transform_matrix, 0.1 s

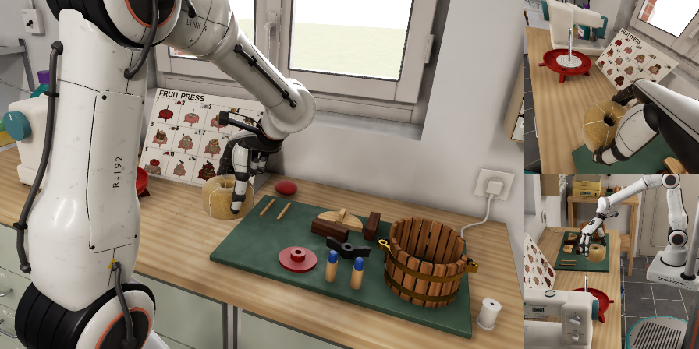R 497 259 147, -22 14 -97, 50 87 1, 112, tips 21 0 177, 34 135 180, 8 132 178, -14 61 79, -31 59 72. Base. Camera -47 -375 582, 65 63 -42, 71 -71 3
matrix: -0.839 0.497 -0.222 0.497 0.477 0.868 0.139 0.259 0.262 0.011 -0.965 0.147; gripper: 0.112; thumb: 0.021 0.000 0.177; index: 0.034 0.135 0.180; middle: 0.008 0.132 0.178; ring: -0.014 0.061 0.079; little: -0.031 0.059 0.072
base: 0.000 0.000 0.000

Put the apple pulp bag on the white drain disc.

matrix: -0.839 0.497 -0.222 0.483 0.475 0.868 0.146 0.307 0.266 0.017 -0.964 0.171; gripper: 0.098; thumb: 0.023 0.034 0.177; index: 0.033 0.129 0.182; middle: 0.009 0.111 0.176; ring: -0.014 0.062 0.079; little: -0.030 0.059 0.073
